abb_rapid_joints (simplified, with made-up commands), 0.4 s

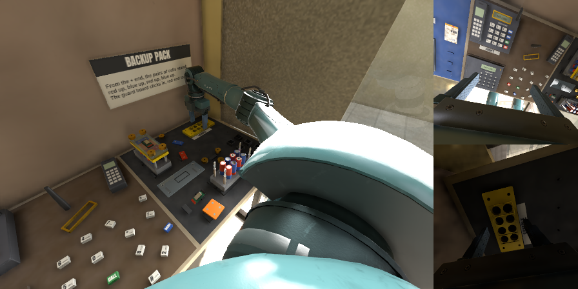R joints 73 51 -58 43 -111 94 -95, 542 -538 32, 0 0 -100, -99 12 0, 74. L joints 126 25 -103 82 -58 97 -124, 467 105 283, 0 0 -100, 0 -100 0, 110. Torso joints 262. Base. Head -53 39. Camera 81 -68 439, 47 -62 -63, -80 -61 0
T_ROB_R: MoveAbsJ [72.9,51.1,-58.4,43.4,-110.7,94.1,-94.9], v10, fine, tool0;
T_ROB_R: g_MoveTo 73.6;
T_ROB_L: MoveAbsJ [126.0,24.6,-103.0,82.3,-58.2,97.4,-124.0], v10, fine, tool0;
T_ROB_L: g_MoveTo 110.0;
Set_torso [262.0];
Set_base [0.0,0.0,0.0];
Set_head [-52.8,39.3];

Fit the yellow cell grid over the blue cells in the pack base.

T_ROB_R: MoveAbsJ [71.1,51.1,-58.4,43.1,-110.3,92.1,-95.1], v50, fine, tool0;
Set_base [-0.2,0.0,0.0];
